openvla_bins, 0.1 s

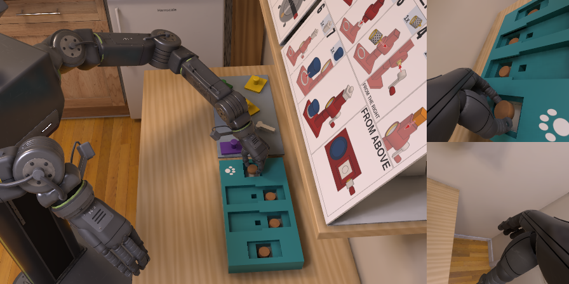R -156 174 748, 0 66 76, 87 37 -32, 81, tips 13 -10 103, 18 89 104, 3 90 105, -11 90 102, -24 88 86. L 115 75 1304, 0 65 76, -75 -50 43, 14, tips 12 -20 104, 12 -57 105, 6 -37 56, -8 -34 50, -18 -33 45. Base. Camera 1093, 0 -65 -76

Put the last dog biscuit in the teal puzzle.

128 128 128 128 128 128 255 128 128 128 128 128 128 128 128 128 128 128 128 128 128 128 128 129 128 128 128 128 0 128 129 129 128 128 128 128 128 128 128 128 128 128 127 128 128 128 128
